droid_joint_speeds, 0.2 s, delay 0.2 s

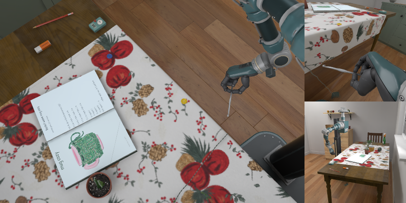R joints -50 76 -62 112 111 78 19, 52 -355 672, 42 29 -86, 56 -83 0, 0, tips 18 37 106, 20 52 108, 7 44 67, -10 41 60, -21 40 54. Torso joints 664. Camera 521 -145 1669, -19 -33 -92, -81 58 -4

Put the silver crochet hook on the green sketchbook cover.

[0.03, 0.01, -0.03, 0.00, 0.01, 0.00, 0.00, 1.00, 0.000, 0.000, 0.000, 0.000, 0.000, 0.000, 0.000, 0.000, 0.000, 0.000, 0.000, 0.000, 0.000, 0.000, 0.000, 0.101]
